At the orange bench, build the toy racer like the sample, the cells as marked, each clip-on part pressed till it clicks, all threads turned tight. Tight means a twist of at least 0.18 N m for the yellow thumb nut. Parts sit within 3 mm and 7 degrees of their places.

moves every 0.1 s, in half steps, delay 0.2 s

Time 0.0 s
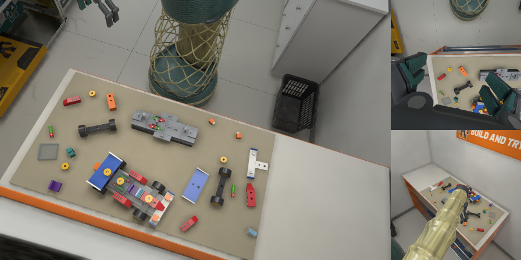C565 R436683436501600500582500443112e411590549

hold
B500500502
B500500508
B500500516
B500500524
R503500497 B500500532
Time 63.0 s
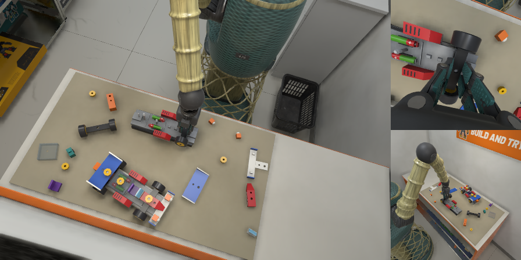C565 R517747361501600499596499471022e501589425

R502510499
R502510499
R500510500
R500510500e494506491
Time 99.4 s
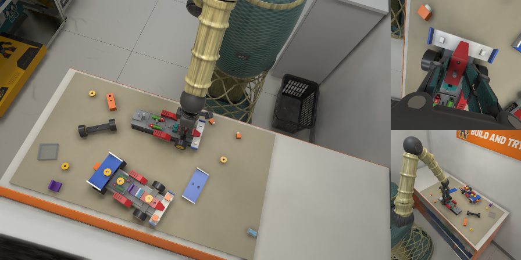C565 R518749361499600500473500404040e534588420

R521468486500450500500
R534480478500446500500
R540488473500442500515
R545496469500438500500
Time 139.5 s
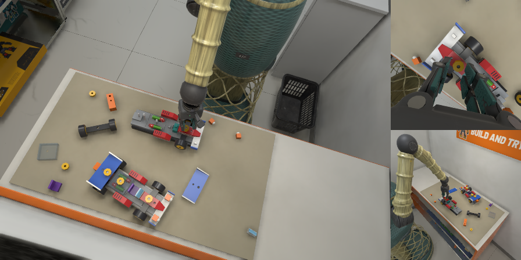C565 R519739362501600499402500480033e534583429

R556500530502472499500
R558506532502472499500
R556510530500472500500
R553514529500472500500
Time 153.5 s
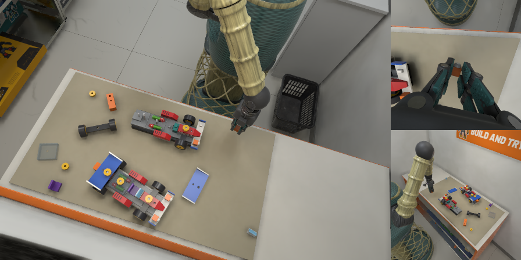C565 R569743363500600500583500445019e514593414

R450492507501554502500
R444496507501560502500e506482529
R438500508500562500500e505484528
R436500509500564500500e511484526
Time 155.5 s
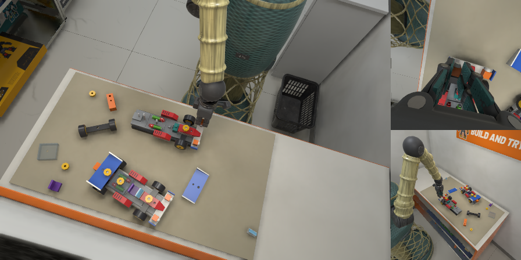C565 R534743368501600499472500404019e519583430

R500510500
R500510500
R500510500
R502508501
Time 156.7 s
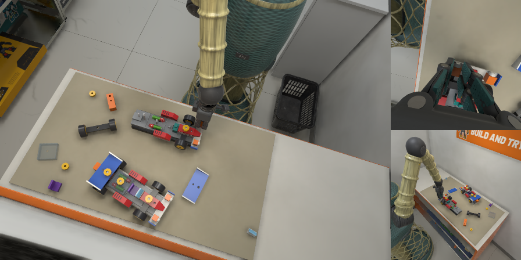C565 R534749367501600499472500404019e520586425

R502506501
R501506502
R502508501
R502508501
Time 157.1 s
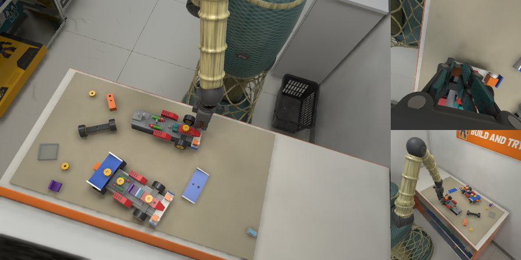C565 R533750367500600499472499404019e521586423

R502508501499500498500
hold
hold
R502504501
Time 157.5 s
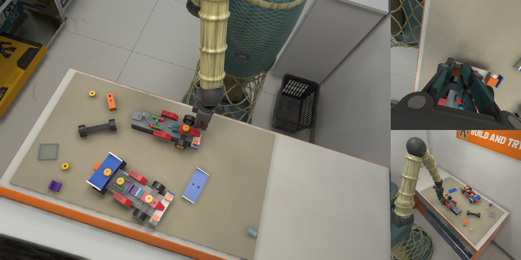C565 R533750367500600500472500404019e521586423

R502502501499500498510
R503500503499500498508
hold
R501500502
hold
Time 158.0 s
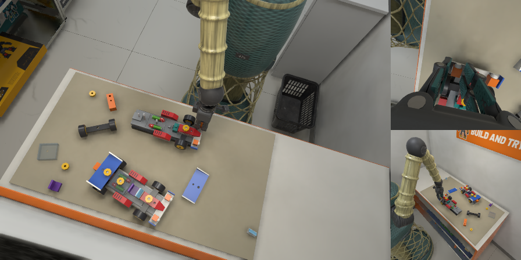C565 R534750368501600500472500404029e521586423

hold
hold
R500484500500498500500
R501468498500496500500e481486528
R507458486500490500500e479488529
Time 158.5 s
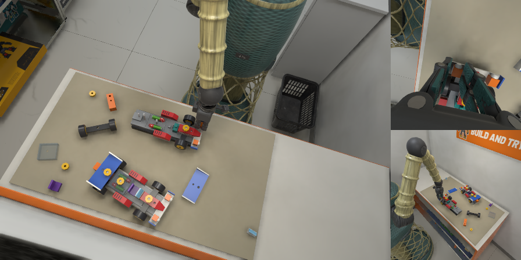C565 R534750368501600499472500404027e521586423

R513458470500484500500e484494517
R525476446500478500500
R533492423500474500528
R538500411500470500500
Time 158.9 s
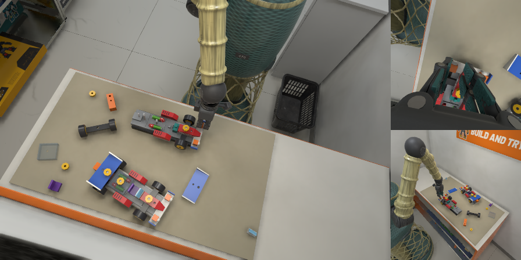C565 R535743366501600499477500403027e517584429

R541500406500468500500e494536441
R543500406498468501500e493540438
R541500406498468501500e496540439
R540500404498468501500e500544440
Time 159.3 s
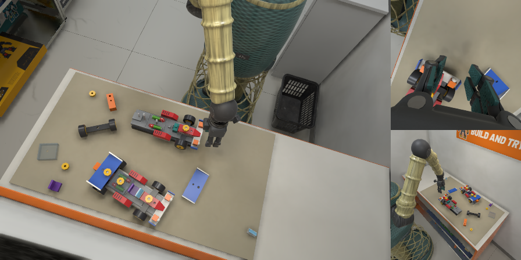C565 R543741346501600500501500400056e516590417

R541502406498470501500e500546440
R542500404498468501500
R540500404498468501500
R541502406498470501500
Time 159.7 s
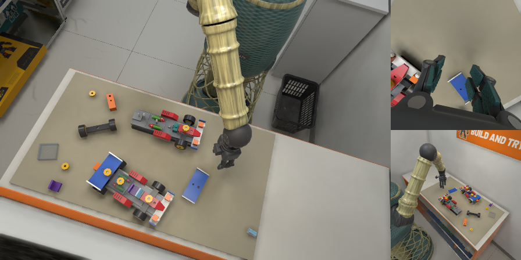C565 R551741328500600500523500403055e516600404

R541500406498470501500e505560443
R541500406498468499500
R539502407498468499500
R541502406498468501500
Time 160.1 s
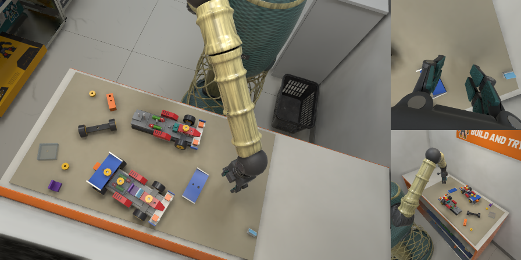C565 R562741304500600500548500412055e517612390

R543502407498468501500
R543506406498468501500
R539512407498470501500e533586446
R537520413498470501500e533592447
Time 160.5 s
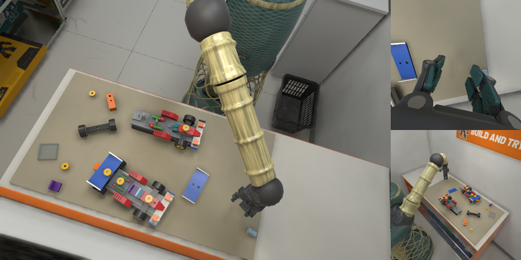C565 R571741283500600500568500427055e522628378

R533526423498474501500
R528524443498480501500
R517518464498488501500
R506508484
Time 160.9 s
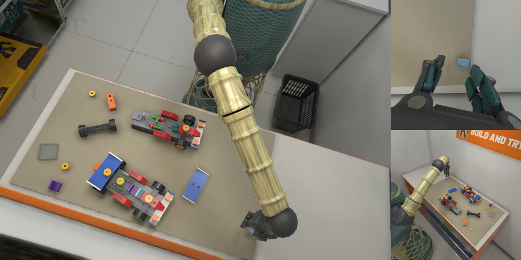C565 R579745264500600500583500444055e530648366

hold
hold
hold
R502514501500500500495
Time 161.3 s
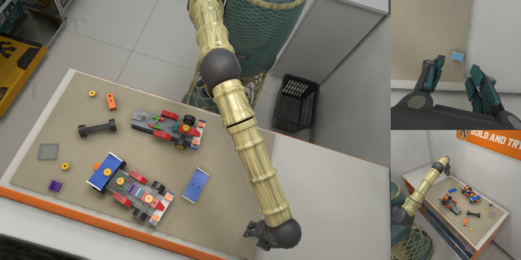C565 R581747259500600500586500449055e534654364

R502532501
R502550499
R500558500
R501556502
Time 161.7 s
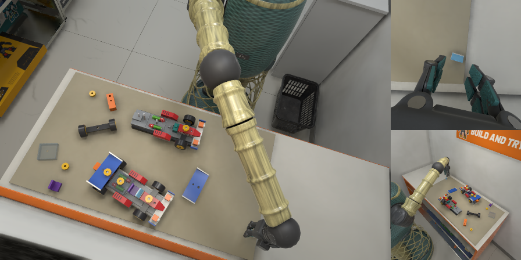C565 R581751259500600500586500449050e534656363

R501546502e495526491
R501532502
R498520501
R500508500
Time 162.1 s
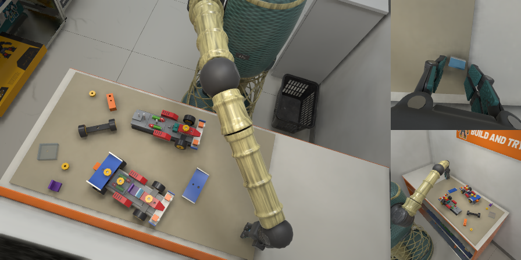C565 R581761259500600500586500449050e534662361

hold
R500500500
R500500500500500500460
R500500500500500500460
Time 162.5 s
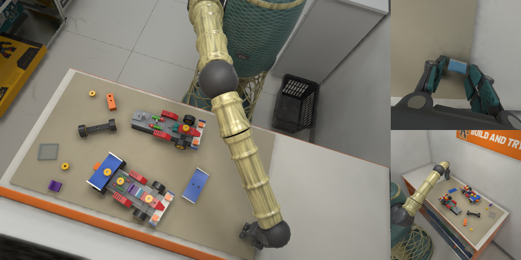C565 R581765259500600500586500449050e534663361

R500500500500500500460
R500500500500500500467
hold
hold
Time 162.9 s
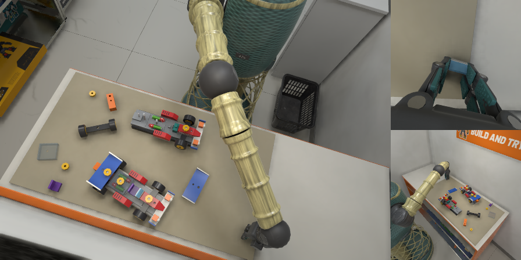C565 R581765259500600500586500449033e534664361

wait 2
R500482500
R499462502500504500500
R497438505500512500500
R494422510500518500500
R486420518500520500500
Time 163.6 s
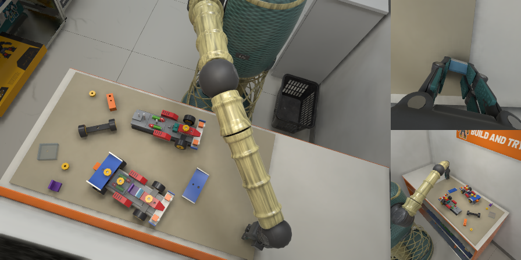C565 R581761259500600500585500447033e534661361

R479428530502520499500e474434528
R470440541502520499500e465432530
R462452550500522500500e460426538
R457466561500522500500
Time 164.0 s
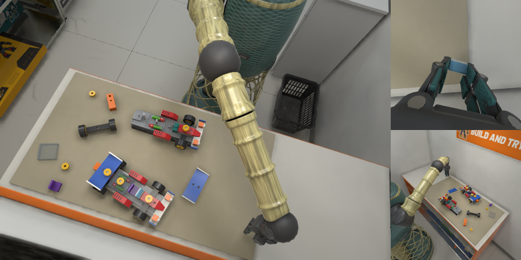C565 R578745263500600499577500436033e531647367

R452478569502522499500
R446490575502524499500
R440496583502526499500
R437498588502528499500e456436553
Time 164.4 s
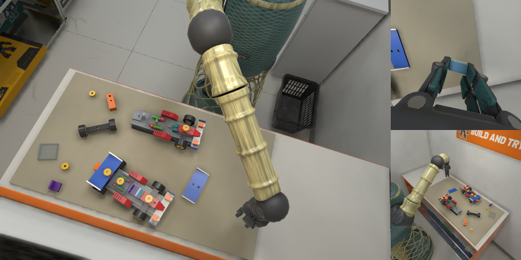C565 R570737274500600499566499425033e522630376

R437498588502528499500e457440555
R437500588502526501500e463444556
R439500587502528501500
R439500587502528499500
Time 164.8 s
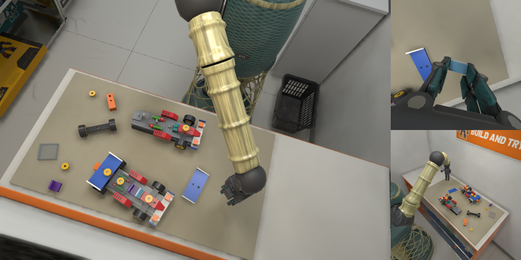C565 R555737295500600499547499412033e513615388

R439500587502528499500
R436500586502526499500e474456559
R436500586502526501500e475458561
R437498588502528501500e479460560
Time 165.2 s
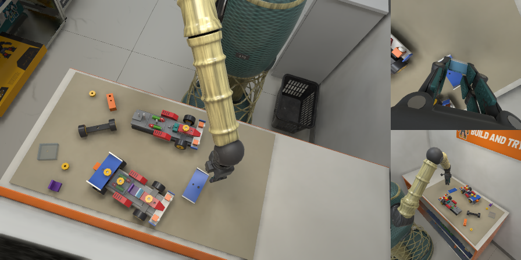C565 R541737314500600500527499404033e507604401

R439498587502528501500e483462560
R439500587500528500500e483464560
R438502585500528500500e485468558
R438506585502528501500e487472553
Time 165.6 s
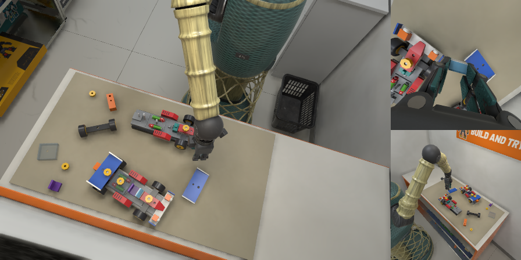C565 R527737334500600500506500400033e502594415

R440514585502526501500
R443524580502526501500
R447528572502524501500
R460524552501518502500
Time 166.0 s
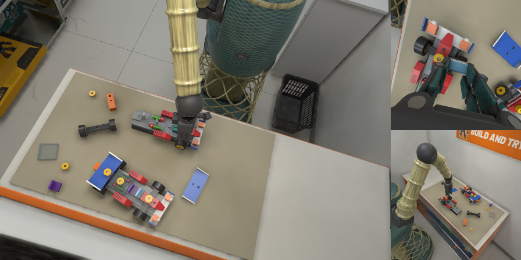C565 R513739353500600500485500401033e498588428

R476518533500510500500
R492510515
hold
R500498500501500502500
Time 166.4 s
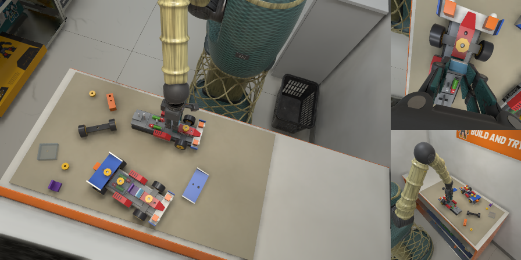C565 R504743364500600500472500404033e497586432

R500498500
R502500499
R501504498e497504495
R501508498e499504490
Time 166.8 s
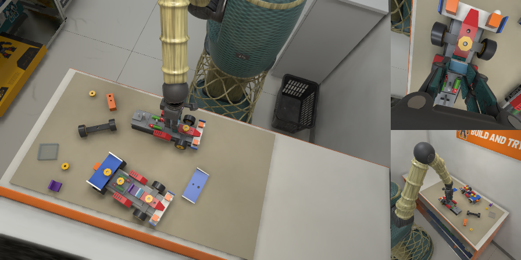C565 R504744366500600500471500404033e498586432

R501510498e503504489
R502510499501500502500e504504491
R502510499
R500508500
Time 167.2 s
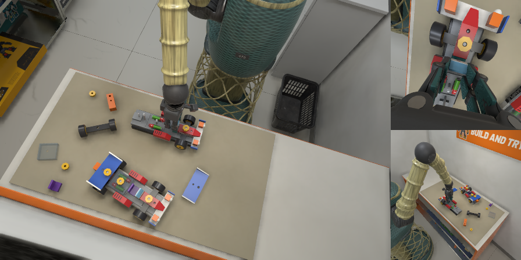C565 R504746365500600500471500404033e498587430

R500508500
R502508499
R502508499
R500508500
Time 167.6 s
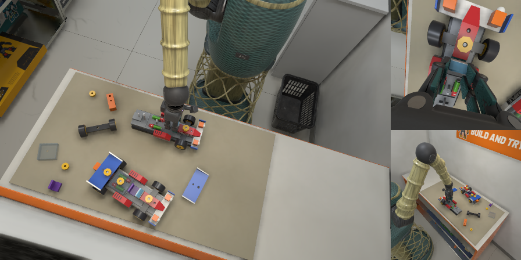C565 R504748365499600501471500404033e499588428

R501508502
R500508500
R500508500
R500506500
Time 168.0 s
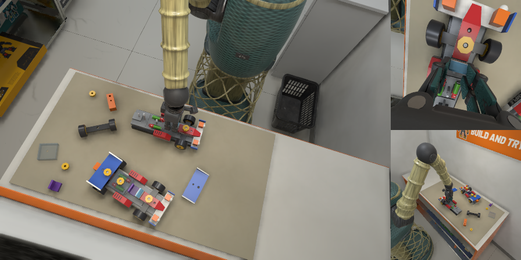C565 R504749365499600501471500404033e499589426

R500506500
R500508500
R502508499
hold
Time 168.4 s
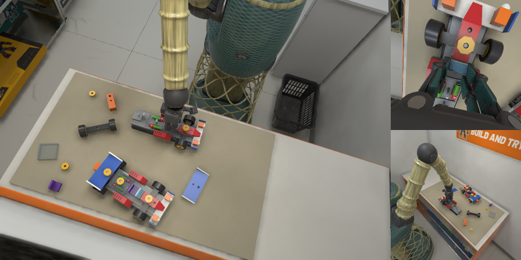C565 R504751365499600501471500404033e499589425

hold
R500504500
R500500500500500500510
R500500500500500500507
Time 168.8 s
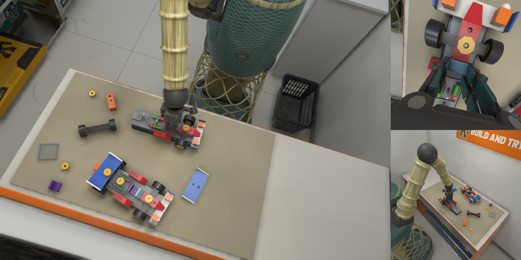C565 R504751365499600501471500404033e499589425

hold
hold
hold
hold
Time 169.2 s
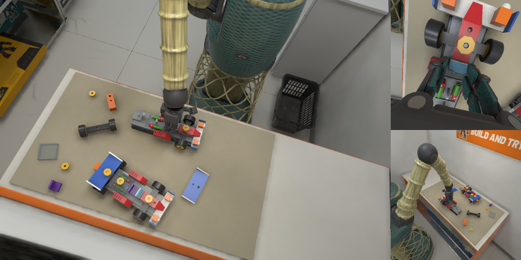C565 R504751365500600501471500404041e499589425

R502484499
R500466500
R496448501500496500500e490478546
R490440501500494500500e480478555
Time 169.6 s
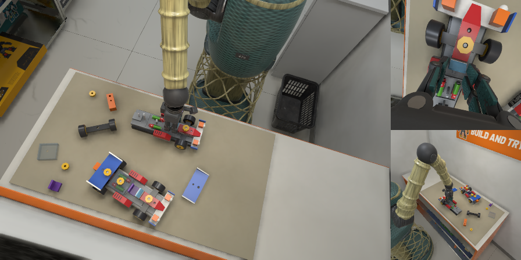C565 R504748365500600501471500404041e499589426

R473454499500492500500e469488548
R454474498500488500500e457500534
R429488497500484500500e439510527
R408498498500482500515e426518524
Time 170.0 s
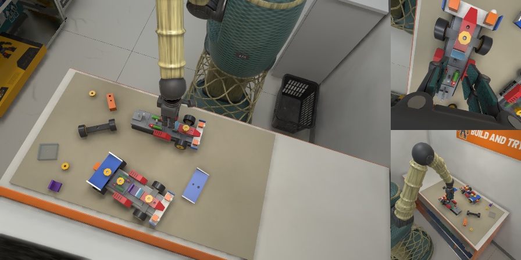C565 R500738365500600500476500403041e495585437

R398502499500480500500e422524525
R398502499501480502500e424526527
R398500499501480502500
R398500497501478502500
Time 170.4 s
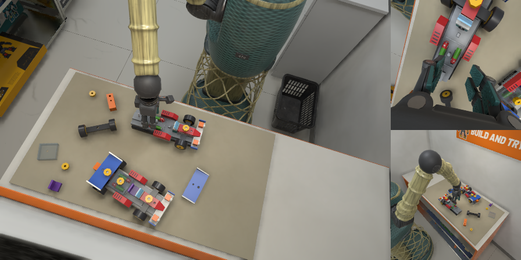C565 R479737365500600500490500400056e479588443

R396502497501478502500e431532527
R396506497501480502500e431536527
R398512499500480500500e435540522
R402518498500480500500e438542517
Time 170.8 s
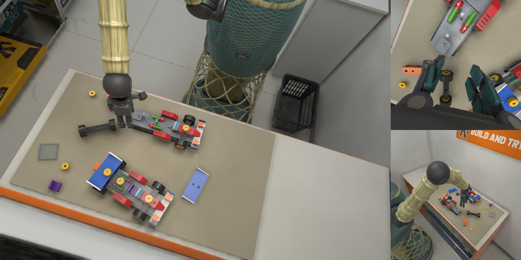C565 R459737364500600500505500400056e462595450

R408526496499480502500e441544512
R416530496499482502500e448544506
R437526498501488502500e463534502
R461518500501492502500
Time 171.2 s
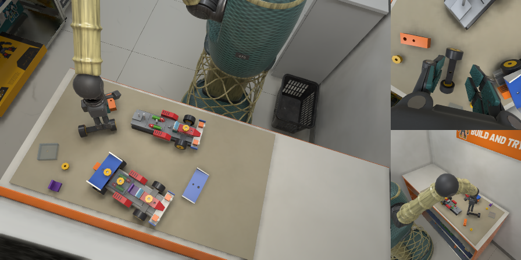C565 R435742363500600500522500402056e447605454

R485508500
R498500499
R502498499
hold
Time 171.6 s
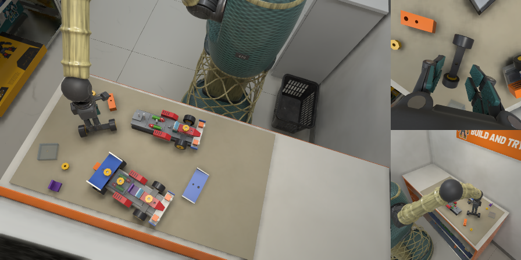C565 R427745363500600500527500404056e441611455

hold
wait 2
R504498499
hold
R502498499
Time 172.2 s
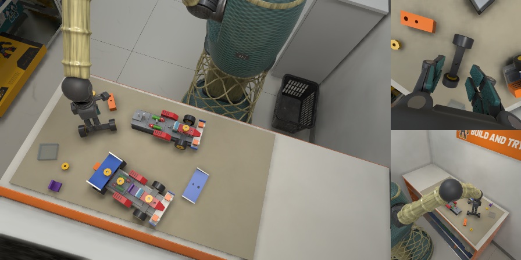C565 R427745363500600500527500404056e441611455

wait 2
R501512496504500501485
R500524494509500502500
R502536491513500503500
R502540493514500505500
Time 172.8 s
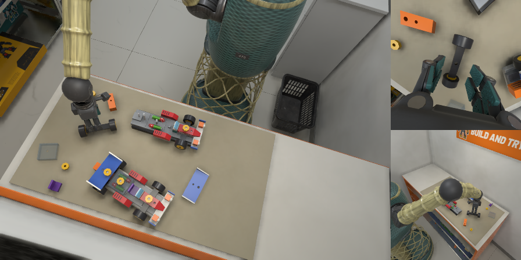C565 R428746363499600501527501404055e442611453

R501538498514500505500e509518448
R501532502511500503500
R499526504
R499518504
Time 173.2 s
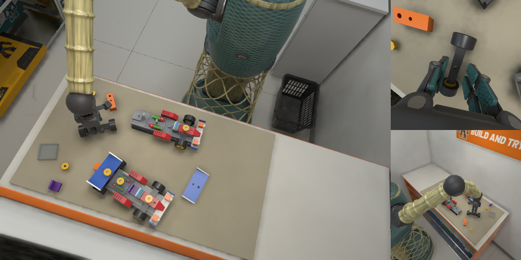C565 R428754362497599510527511404041e444614441

R501508504
hold
hold
R500500500500500500460
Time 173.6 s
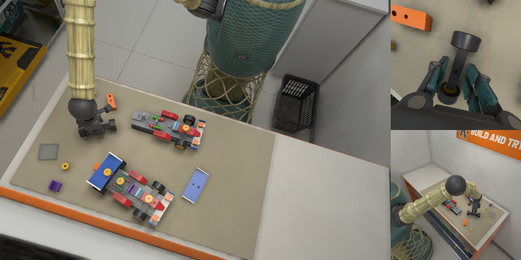C565 R427759362496599514526514405041e444616438

hold
hold
R502498499
hold
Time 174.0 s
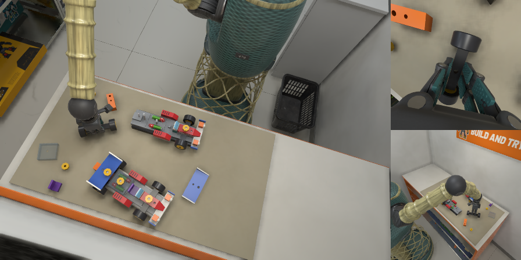C565 R427759362496599514526514405021e444616438

hold
R502484499500498500500
R502466499500494500500
R504448501498486499500e497482536
R507436502497478497500e491482550
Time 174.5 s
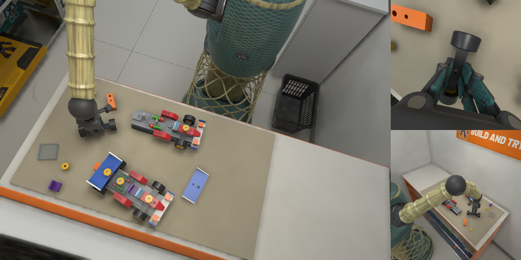C565 R427759362496599514527514405022e444616438

R511436503499474496500e493484552
R518444505499474496500
R524452506499476496500
R529456507497478497500
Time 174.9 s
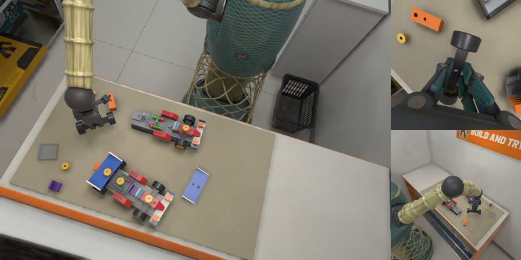C565 R429745363496599511541512410022e443612448

R533462508497480497500
R540468510499478496500e498490532
R549474512499476496500e498492530
R555480512497476497500e500492529
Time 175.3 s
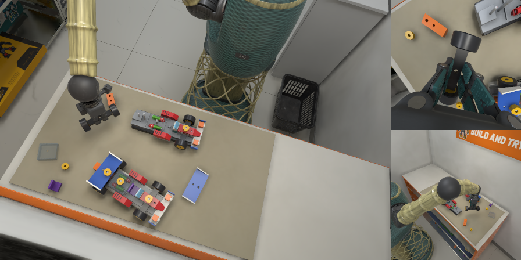C565 R434737364497600509555509417022e444608456

R560486515497474497500e501494527
R567490517497470497500e500494523
R582496519495464497500e498494523
R591498523495460495500e498496521
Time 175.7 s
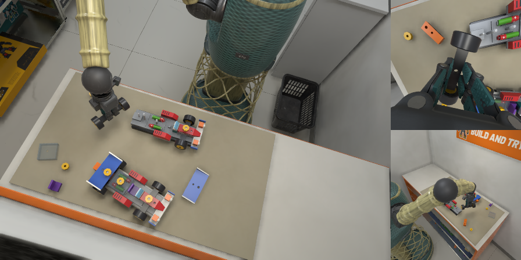C565 R446731367498600506571506430022e444606463

R591500523497462495500e498498517
R580502520497466497500e499502511
R560514515497470497500e494506502
R538526508497476497500e489510491
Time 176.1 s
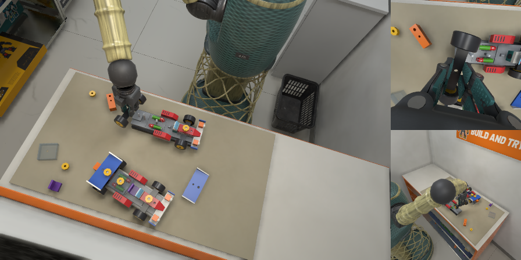C565 R465731372499600502588502453022e444605467

R518534504498486499500e490512484
R504532501498494501500
R502518499
R502504501500498500500
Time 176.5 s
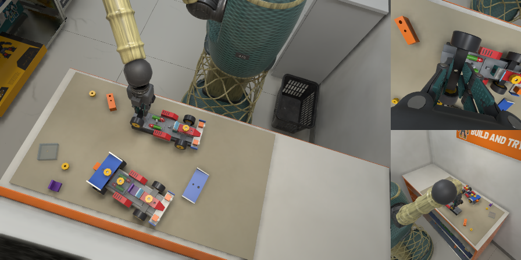C565 R474736374500600500595500470022e443606465

hold
hold
hold
hold
